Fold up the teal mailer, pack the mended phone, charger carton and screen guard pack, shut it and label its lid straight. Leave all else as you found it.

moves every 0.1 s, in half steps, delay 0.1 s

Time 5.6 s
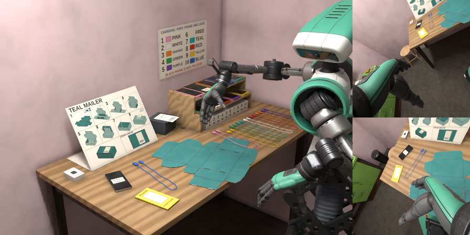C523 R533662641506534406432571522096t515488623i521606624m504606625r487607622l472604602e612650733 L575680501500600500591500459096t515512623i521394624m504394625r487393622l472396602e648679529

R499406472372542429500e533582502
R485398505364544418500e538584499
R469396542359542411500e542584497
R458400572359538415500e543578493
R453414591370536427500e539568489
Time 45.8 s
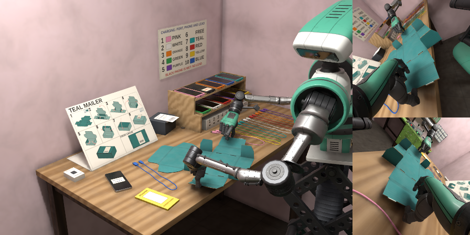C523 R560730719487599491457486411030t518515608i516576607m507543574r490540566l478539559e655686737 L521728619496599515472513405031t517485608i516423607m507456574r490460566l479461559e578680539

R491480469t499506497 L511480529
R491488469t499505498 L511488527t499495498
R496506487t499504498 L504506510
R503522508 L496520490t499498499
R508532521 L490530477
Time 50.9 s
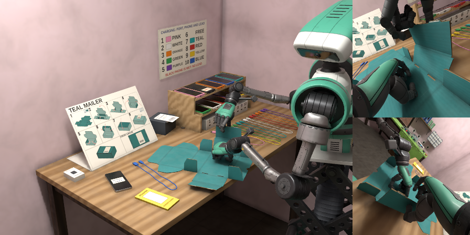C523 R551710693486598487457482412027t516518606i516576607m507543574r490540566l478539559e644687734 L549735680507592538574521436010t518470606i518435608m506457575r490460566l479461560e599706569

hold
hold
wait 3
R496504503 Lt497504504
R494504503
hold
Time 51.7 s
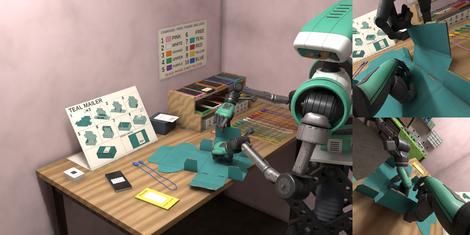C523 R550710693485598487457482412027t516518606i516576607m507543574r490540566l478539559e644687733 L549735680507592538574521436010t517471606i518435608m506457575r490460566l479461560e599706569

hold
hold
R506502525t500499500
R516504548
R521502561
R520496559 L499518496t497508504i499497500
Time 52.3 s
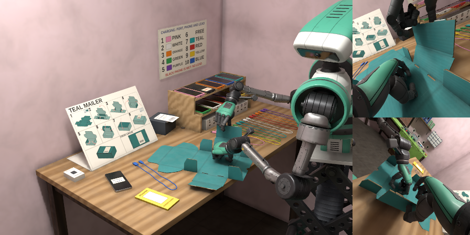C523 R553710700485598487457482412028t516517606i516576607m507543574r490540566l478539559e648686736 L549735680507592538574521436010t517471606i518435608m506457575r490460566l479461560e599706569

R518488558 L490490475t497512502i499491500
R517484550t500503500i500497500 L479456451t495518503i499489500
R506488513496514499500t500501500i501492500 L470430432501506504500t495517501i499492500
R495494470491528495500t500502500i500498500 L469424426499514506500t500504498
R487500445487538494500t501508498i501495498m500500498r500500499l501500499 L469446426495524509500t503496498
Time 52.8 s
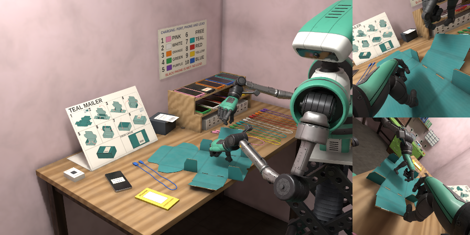C523 R555708707485598485449480416023t516519606i517570607m507543574r490540566l478539559e653685738 L544724668506593537571522433033t513488609i516424608m506457575r490460566l479461560e594702558

R482500444487538494500t501504500i501496500m499500500r500500501l501500500 L468470432496530511500t503494498
R483502446487538496500t501508500i500496501r500500501 L469486438494534513500
R482502444487538496500t500502501i500497501l500500501 L469490440494536513500
R484508440487538496500t500502500 L471490440494536513500
R481516438487538494500t500501500i500498500 L471490438496536513500e476448455
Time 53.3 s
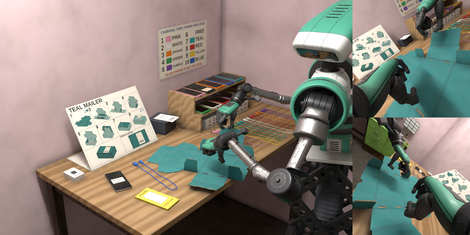C523 R551708692484597480424475440013t517527606i517566608m506543574r490540566l479539560e655690733 L537719652505595530546525415027t516482607i516424608m506457575r490460566l479461560e584687542

R479526435485538494500t500500499 L471490440496536511500
R478536431485538493500t501506498i502492497m501501498r500501498l500501498 L471490440496536511500
R476542429485538493500t500501500i500499500m500501500r500500499l501500500 L472490442494536513500
R475546427485538493500t500503500i500497499l501500500 L473492440494536513500
R475548425485538493500t500499501i499504501r500500501l500500501 L473494440494536513500
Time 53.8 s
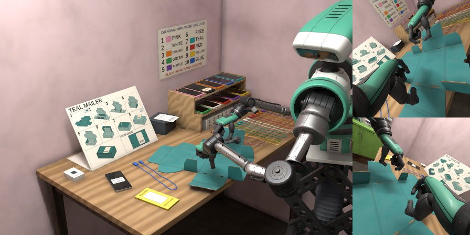C523 R545717675482595473408474472009t517530606i518563607m506544573r490540565l479539559e653700720 L530717637502597525515524404027t516482607i516424608m506457575r490460566l479461560e581678535

R475548425486538492500m500500501 L473498440496536513500
R475550425486538492500 L477512435496536511500
R478556429486534492500e494526418 L478528431494538511500
R482560444491524495500e494512452 L480542428493538509500
R488562464495512497500e492502487 L482550432493536509500
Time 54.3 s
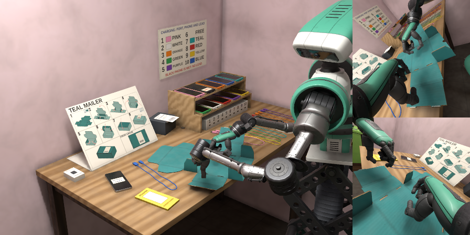C523 R539730657479592468402479502010t517529606i518565607m506544574r490540566l478539560e651707701 L523722620499598521482521404027t516482607i516424608m506457575r490460566l479461560e580675534

R493558481e492498510 L490554453495524505500
R497548492500502500500e496498511 L496552476496512503500
R500526498 L499548494498504502500
R502516500 L502544500
Rt499499501 L504530511
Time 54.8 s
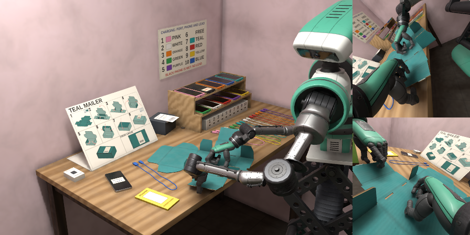C523 R538738655478592468402479505010t518530606i518565607m506544574r490540566l478539560e650706703 L522734614498598519470518406027t516482607i516424608m506457575r490460566l479461560e580679537

L506514521
R502516500 L509502527
Rt499499501 L509498527
L508486523
L506472521
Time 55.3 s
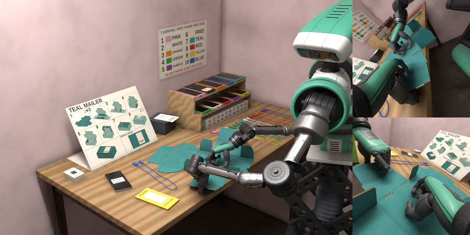C523 R538738655479592468402479505010t518530606i518565607m506544574r490540566l478539560e649706703 L524735620498598519470518406027t516482607i516424608m506457575r490460566l479461560e580681538

L505458517
Rt498498501 L505450517
L505448519
L506448523
L507450527
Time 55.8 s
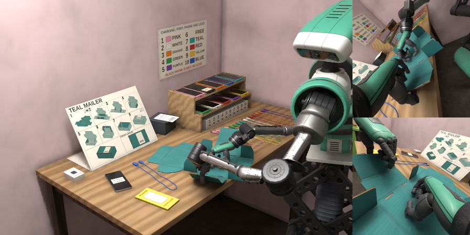C523 R538737654479592468402479505011t518529606i518565607m506544574r490540566l478539560e649706703 L526723625498598519470518406028t516483607i516424608m506457575r490460566l479461560e578678537

L509452531
L512456536
L513460540
L516464544
Rt498498501 L518468546
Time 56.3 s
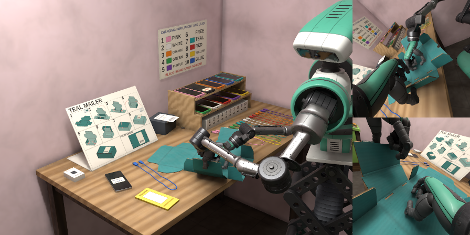C523 R538737654479592468402479505011t518529606i518565607m506544574r490540566l478539560e649706703 L530713634498598519470518406028t516483607i516424608m506457575r490460566l479461560e575678540

L516474548
L516478546t500499499
L509486531
L504494513
L500500502
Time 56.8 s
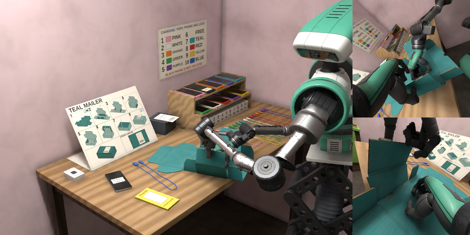C523 R538737654479592468402479505011t518529606i518565607m506544574r490540566l478539560e649706703 L533708642498598519470517406027t516482606i516424608m506457575r490460566l479461560e572679545

hold
hold
Rt498497502 Lt500501500
hold
L498502500
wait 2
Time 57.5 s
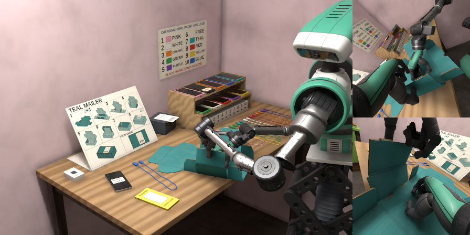C523 R538737654479592468402479505011t517529607i518565607m506544574r490540566l478539560e649706703 L533708642498598519470518406028t516483606i516424608m506457575r490460566l479461560e572679545

hold
L488502478
R502510500t498497501 L480502455
R502476500 L473500440
R502434500 L476494441
R502400502t500499500 L476486443
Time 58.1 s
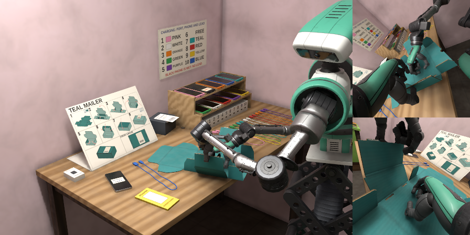C523 R538732654479592468402479505013t516527607i518565607m506544574r490540566l478539560e649706703 L528708632498598519470518406028t516483606i516424608m506457575r490460566l479461560e574676539

R504400501t501502499 L481482448
R502434502 L488486466
R500472500t501502499 L496494487500500498500
hold
hold
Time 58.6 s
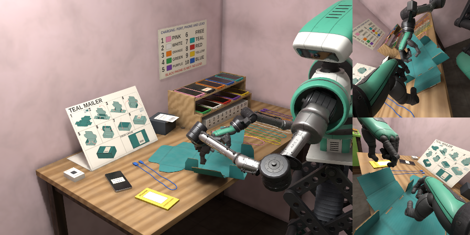C523 R538718655478592468402479505011t517529606i518565607m506544574r490540566l478539560e646705704 L526706625499598519471518406028t516483606i516424608m506457575r490460566l479461560e575673536

hold
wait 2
R504500497
L502498500e499492496
hold
R500498500
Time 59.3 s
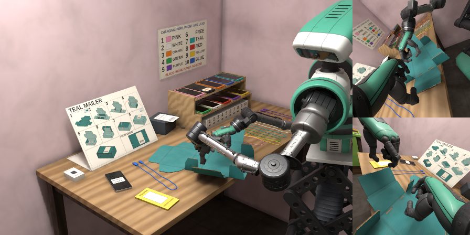C523 R538718654478592468402479505011t517529606i518565607m506544574r490540566l478539560e646705704 L526705625499598519471518406028t516483606i516424608m506457575r490460566l479461560e575672536

hold
hold
Lt500500501i500499502
Lt501504507i500494509m499499509
L500500500t502512515i502483516m499492529
Lt498522516i505476514m499465546
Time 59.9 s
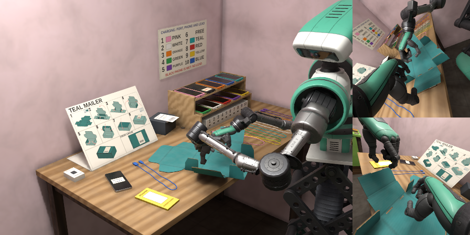C523 R538718654478592468402479505011t517529606i518565607m506544574r490540566l478539560e646705704 L526705625499598519471518406037t517487615i516415619m505456587r490460566l479461560e575672536

Lt497524509i505482507m501446538
Lt498517501i505491500m501452519
Li503497499m501472502
Lm500486499
Lm500493500
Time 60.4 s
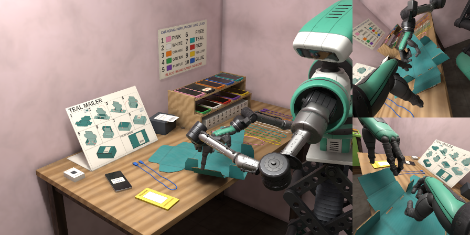C523 R538718654478592468402479505011t517529606i518565607m506544574r490540566l478539560e646705704 L526705625499598519471518406096t515512623i523398625m506397625r490460566l479461560e575672536

Rt500500501i500501502
Rt501495508i499508511m500500509
Rt501481516i500521517m499511531
Rt501471517i503533514m499540547
Rt498467508i506527506m500553539
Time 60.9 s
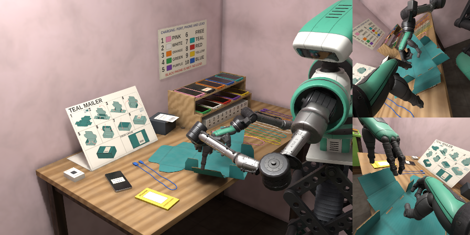C523 R538718654478592468402479505047t518511623i518589626m505556608r490540566l478539560e646705704 L526705625499598519471518406096t515512623i523398625m506393625r490460566l479461560e575672536

Ri504514500m501547518
Rt497489498i504506498m501527502
Rt499496499m501512499
hold
Rt500499500
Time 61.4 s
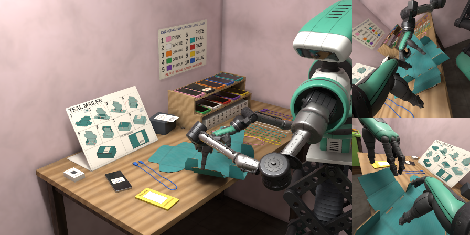C523 R538718654478592468402479505096t515488623i524606624m506606625r490540566l478539560e646705704 L526705625499598519471518406096t515512623i523398625m506393625r490460566l479461560e575672536

R510496508504494501500t500505501i500491501m500495500 L516494497497500507500t500495501i501503500m500505500
R525488526511482504500t500511501i500485501m500489500 L549484492491502520500t500490502i501509500m500511500
R540480542517472507500t500514501i500485501m500488500 L582480494487504531500t500486501i500508500m500512500
R547478549520470509500t500511501i500487500m500488500 L602484505488504535500t500487500i500505498m500512500
R547480549517468507500i500487500m500488500 L605498522491504532500t500490500i500507499m500512500
R545480549517468507500i500488500m500488500 L601516542498502527500t500489500i500510500m500512500
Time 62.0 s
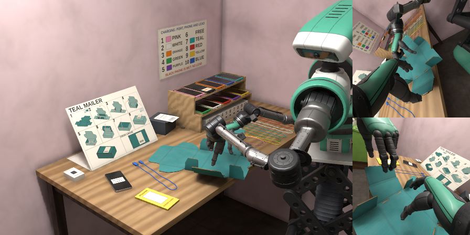C523 R546715663479595475404475484070t515503627i524586625m506590625r490540566l478539560e652700718 L542702624479597511467504406073t515496624i524408625m506409625r490460566l479461560e582659523

R543480549519468507500t499501498i500488500m500488500 L579522545503502518500t500487500i500512500m500512500
R545480547519468507500t499507499i500495500m500488500 L544514529i500511500m500512500
R545480547519468507500t500509500i500495500m500495500 Lt500491500i500512500m500510500
R545480547519468507500t500510500m500495500 Lt500498500i500505500m500505500
R545480547519468507500t500511500m500497500 Lt500497500i500504500m500503500
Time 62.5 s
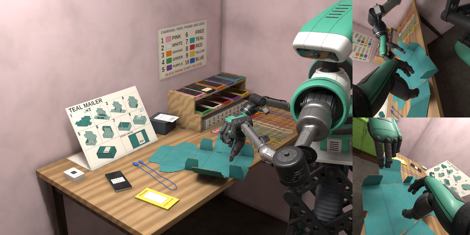C523 R557710675479597486415474455048t515511625i524572625m506575625r490540566l478539560e660689735 L554705631469594512466501406039t515481625i524427626m506427626r490460566l479461560e583661523

R545480547517468507500t500502500m500499500 Lt500501500
R544484543519468507500t501506499i499496499m500495499r500500499l501500499 Lt500494499i500505499m500504499r500500499l500500499
R540488534519470507500t500502500i499500500m500499500r500499500l501500500 Lt500498500i500501500m500501500l499500500
R534494521521470506500t500504500i500499500m500499500 Lt500495499i500502499m500502499l500500499
R528500511523470504500t501512498i500496500m500495499r500500498l500500499 Lt499500500i500499500m500498500l500500501
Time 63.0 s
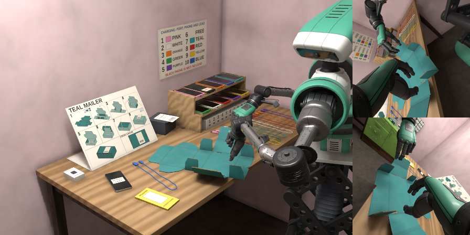C523 R568705686475597496432479430035t515520624i523569625m506570625r490540566l479539559e668677745 L554705631469594512466501406032t515477624i524430625m506430625r490460566l478461559e583661523

R525506504523470504500t500502500i501500500m500500499r500501500l500499500 Li500499500l501500500
R524506500523472504500i500503500m500502500l500500501 Lr500500501
R524508496523472504500t499496501r500500501l500500501 L500500500t500501500
R526508496523472506500i500502500
R520506497519476505500
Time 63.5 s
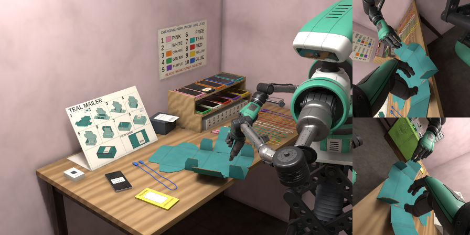C523 R574707686470595508453493412033t515523625i523571625m506571625r490540566l479539560e669673747 L554705631469594512466501406034t515477624i524429625m506429625r490460566l479461560e583661523

hold
R502500500504496499500
hold
R500500500
R500502500 L502502502500500502500
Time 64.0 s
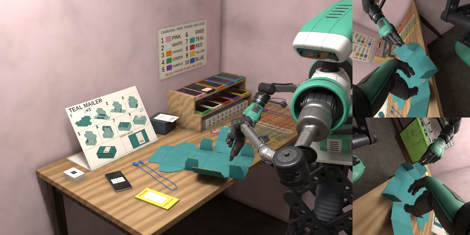C523 R576707687468594513460499408034t515522625i524571625m506571625r490540566l478539560e668673747 L554705631469594512466501406034t515478624i524429625m506429625r490460566l479461560e583661523

R500528498501500504500 L513526516501498504500
R498558498501498506500 L524556530503496508500
R500570498501498506500 L523568528
R498558500t500504500i500499500m500498500 L513560514t500498500i500501500m500502500
R500544500t500506500i500496500m500496500 L503548504500500502500t500496500i500504500m500504500
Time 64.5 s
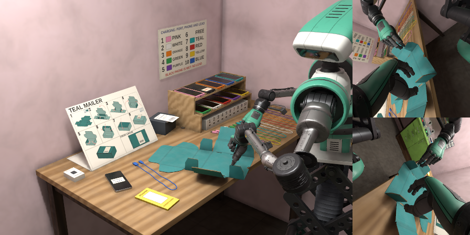C523 R576718686465593513461498408034t515523625i524571625m506571625r490540566l478539560e671676745 L557715635465593513468501405034t515478624i524429625m506429625r490460566l479461560e586670526

R500534500t500506500m500496500 L500538500t500496500m500504500
R502520498t500505500i500496500m500496500 L500522500t500496500i500504500m500504500
R500508500t500505500i500496500m500496500 Lt500497500i500504500m500504500
R500500500t500504500i500496500m500496500 L500502500t500497500i500504500m500504500
Rt500505500i500496500m500496500 Lt500497500i500504500m500504500
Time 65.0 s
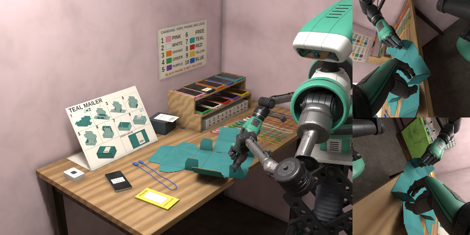C523 R576724686465593513461498408019t515531625i524565625m506565625r490540566l478539560e672677745 L557722636465593513468501405022t515472624i524435625m506435625r490460566l479461560e587672527

Rt500505500i500496500m500496500 Lt500496500i500504500m500504500
Rt500505500i500496500m500496500 Li500504500m500504500
Rt500505500i500495500m500495500 Lt500496500i500504500m500504500
Rt500505500i500495500m500495500 Lt500496500i500504500m500505500
Rt500505500i500495500m500495500 Lt500496500i500504500m500505500
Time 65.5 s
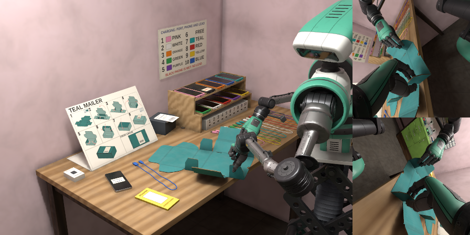C523 R576724686465593513461498408005t515538625i524558625m506558625r490540566l478539560e672677745 L557722636465593513468501405011t515467624i524442625m506441625r490460566l479461560e587672527

Rt500504500i500495500m500495500 Lt500496500i500505500m500505500
Rt500501499i500495500m500500499 Lt500496500i500505500m500505500
Rt500507498i499498499m500498499 Lt500496500i500505500m500504500
Rt502519492i498494496m499493496r500500498l501500498 Lt500497499i499502499m500502499
Rt503529486i497489494m499487494r500500497l501500497 Lt502485494i498506497m500506496r500500498l500500498
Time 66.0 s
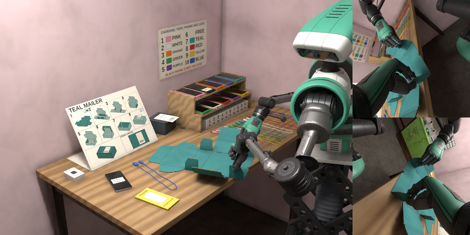C523 R576724686465593513461498408000t515540625i524555626m506555625r490540566l478539560e672677745 L557722636465593513468501405001t515463625i524448626m506448626r490460566l479461560e587672527

Rt504531484i497485493m499485492r500500497 Lt503474488i497511494m499511493r500500497
Rt504529485r500500497l501500497 Lt504471486i497513494m499513492r500500497l500500497
Rr500500497 L502498500i497514494r500500497
Rr500500497l501500498 Lr500500497l501499497
Rr500500497l500500498 Lr500500497
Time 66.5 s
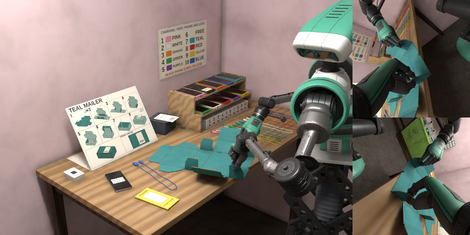C523 R575724686465593513461498408000t516542624i525554625m509555625r490540561l479539555e672677745 L558722636465593514468502405000t514461624i524449625m501449624r490460562l479461556e587672527

R498500500499500496500 L496500501497500496500m504513493r500500497l501499498
R492498503496500487500r500501497l500500498 L490498502494500487500r500500497l500500498
R487498506492500479500 L487496504492498479500
R485498507492500475500 L485496505492498475500t503471486r500499498l500500498
R485498507492500475500r499501499l500501499 L485498505492500475500
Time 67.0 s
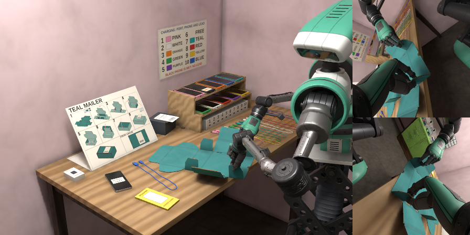C523 R574724687474596509461498408000t516542624i525554625m509555625r490541557l479539553e666678744 L556722636474596510468501405000t515461624i525449625m501449624r491460558l479460553e584675530

R485500507491500473500 L485498505492500475500
R485502507489500473500 L485500505489498473500r499499499l500499499
R485502507490500475500r500502499l500501499 L485502505489498473500
R485504507492500475500 L485502507489498473500i495513493m503513492r499499499
R485504507491498473500 L485504505490498475500
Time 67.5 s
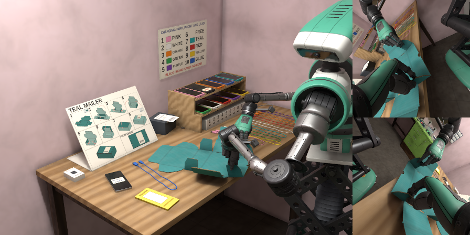C523 R572723688495600501461499408000t516542624i525554625m509554624r490542556l478541551e656681742 L554721637495600502468501405000t515461624i525450625m502449624r490459557l479459551e579680539

R483504507491500473500 L485504505490500475500t502471486i494514493m502512494r500498499l500499500
R483504507492500475500 L485504505489500473500m499509496
R483506507492500475500 L485504507489500473500
R485508507491500473500 L485506507489498473500m501512494
R483508507491500473500 L487508504489498473500m499510496
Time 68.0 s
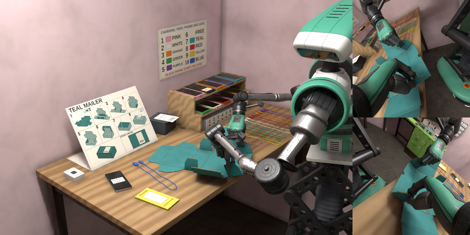C523 R569723688516598493462500408000t517542624i525554625m509554624r490543556l478541551e646682738 L551721638516599494467499405000t516461624i527450625m507449624r490457556l478458551e573682548

R483508507491500473500 L487508504489500473500i493515492m498508496
R481510509492500477500 L485510505492500477500
R479512510495502485500 L481512507493500485500
R477516510499502492500 L477516508497500492500i499513494m498510495
R475518510 L475518508498500498500
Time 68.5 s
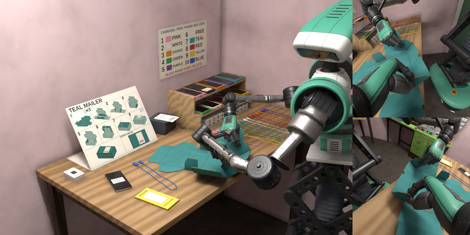C523 R565723690533593486461500408000t517542624i525554625m509554624r490543556l478541551e636682735 L547721639533594488467499405000t515461624i520449624m507448624r490457556l478458551e569684557

R475520510503500504500 L475522508501498504500
R477524510506500511500t503529485i496486494m496485492l500501500 L477524508502498512500m499512494
R479528508507500515500 L479528508505500515500
R483528505507500515500 L483530507505500517500m500513493
R484530503507500515500 L487532506505500515500t503473487m501514492
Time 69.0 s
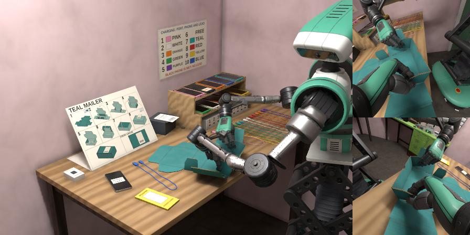C523 R560727692528595489461500408000t517543624i525554625m504555625r490543556l478542551e634682733 L542725642528596490468499405000t514460623i521448625m503448625r490457556l478458551e568684559

R488532502507500515500m501486492 L490532504505500515500
R490530504506502511500 L492530501504500511500
Lm497512493
R498512500503500504500
hold
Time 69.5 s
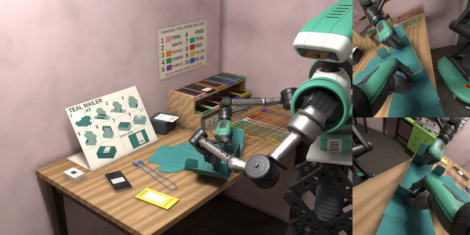C523 R557731692520598492461500408000t516543624i525554625m501555625r490543556l478542551e635683733 L540729643520598493468500405000t514460623i521449625m506447626r490457556l478458551e569685558

L498512498m500515491
R498510502t502529486i495485494m504486492
R498508502 L498508498
R498504502t501523489i496488495 L498504498t503478490i499511495m502513492
Rt501509496i498496498m502495497 Lt501491497i500504498m502505497
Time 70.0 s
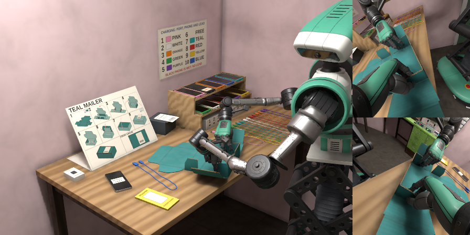C523 R557731692520598492462500408000t516542624i525554625m500554625r490543556l478542551e635683733 L540729643520598493468500405000t513460623i521449624m502448625r490457556l478458551e569685558

R498504502t501500500i500501500m500501500 L498504500t500501500i500499500m500499500
Rt500499500i501502500m500502500 Lt500501500i500499500
Rt500499500i501502500m499502500 Lt500501500i500498500m499498500
Rt500499500i500502500m499502500 Lt500501500i500498500m499498500
Rt500493500i500505500m500505500r500499502l500499501 Lt500504500i500494500m499494500r500501501l500500501
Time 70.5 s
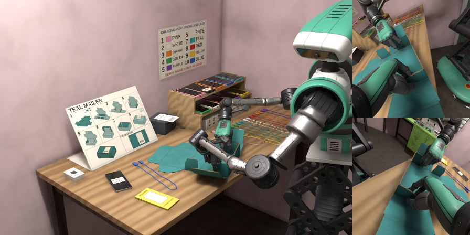C523 R557731693520598492462501408002t516540624i526557625m500557625r490543556l478542551e636683733 L539729643520598493468500405002t513463624i521446625m503445625r490457556l478458551e569685558

Rt499488500i499510500m502511500r500500504l501498505 Lt501511500i501488501m501488500r500502503l501502503
Rt499487500i499511500m504512500r500499504l501499503 Lt501511501i502487501m502488500r500503504l501503504
Rt499491500i499507500m503507500r500498506l501499505 Lt501508501r500501506l500501504
Rt499493500i499503500m503502500l501499504 Lm502496500r500501504l500500503
Rt499495500m503500500r500499504 Lt501502500i501499500m502499500l500500503
